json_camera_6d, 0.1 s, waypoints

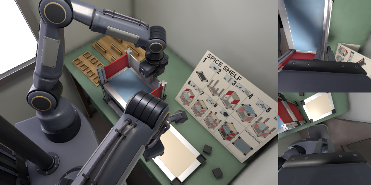R 16 157 612, 0 53 85, 41 77 -48, 16. L 57 -57 907, 0 54 84, 77 -54 34, 16. Base. Camera 1746, 0 -53 -85
{"right": {"position": [0.016, 0.157, 0.612], "rotation": [0.913, -0.344, 0.217, 0.407, 0.774, -0.485], "gripper": 0.016}, "left": {"position": [0.057, -0.057, 0.907], "rotation": [-0.640, -0.648, 0.412, 0.768, -0.541, 0.342], "gripper": 0.016}, "base": [0.000, 0.000, 0.000]}

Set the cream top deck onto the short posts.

{"right": {"position": [0.015, 0.157, 0.612], "rotation": [0.911, -0.347, 0.224, 0.413, 0.771, -0.484], "gripper": 0.016}, "left": {"position": [0.056, -0.058, 0.907], "rotation": [-0.643, -0.648, 0.408, 0.766, -0.545, 0.342], "gripper": 0.016}, "base": [0.000, 0.001, 0.000]}
